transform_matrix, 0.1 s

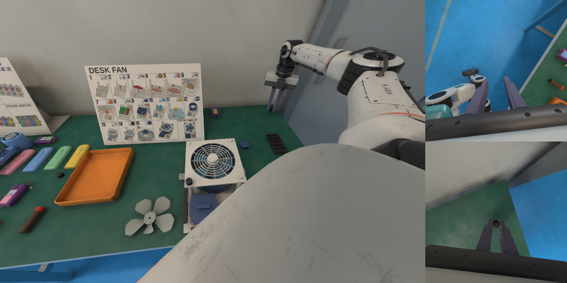R 395 -698 40, 0 0 -100, -91 -42 0, 17. L 316 327 135, -1 0 -100, 100 1 0, 40. Base. Head -42 46. Camera 130 -54 444, 52 -46 -72, -67 -74 0
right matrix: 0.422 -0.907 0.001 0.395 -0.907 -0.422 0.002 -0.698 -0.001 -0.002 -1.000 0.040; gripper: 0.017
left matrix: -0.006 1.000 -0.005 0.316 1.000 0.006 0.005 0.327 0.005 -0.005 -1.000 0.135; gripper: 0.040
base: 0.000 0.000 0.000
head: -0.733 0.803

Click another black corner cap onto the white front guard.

right matrix: 0.422 -0.907 -0.002 0.393 -0.907 -0.422 0.003 -0.682 -0.003 0.001 -1.000 0.086; gripper: 0.000
left matrix: -0.006 1.000 -0.005 0.316 1.000 0.006 0.005 0.328 0.005 -0.005 -1.000 0.135
head: -0.731 0.803
